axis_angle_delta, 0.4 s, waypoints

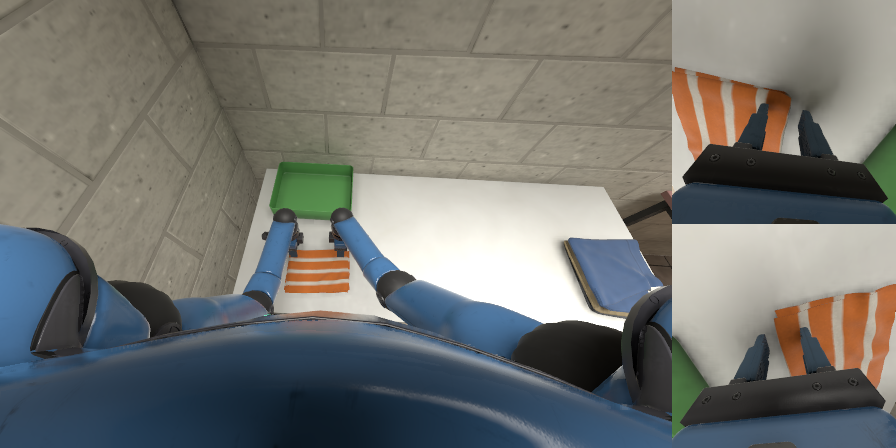R 462 18 33, -9 -1 -100, -99 -5 9, 45. L 445 208 33, -8 0 -100, 99 6 -8, 44. Base. Head 5 62. Camera 94 6 944, 47 4 -88, 9 -100 0

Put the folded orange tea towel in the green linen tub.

right position: 0.0 0.0 -1.8; rotation: 0.03 -1.00 0.00 0.4
left position: 0.0 0.0 -1.8; rotation: -0.18 -0.98 0.02 0.1
base: 0.0 0.0 0.0
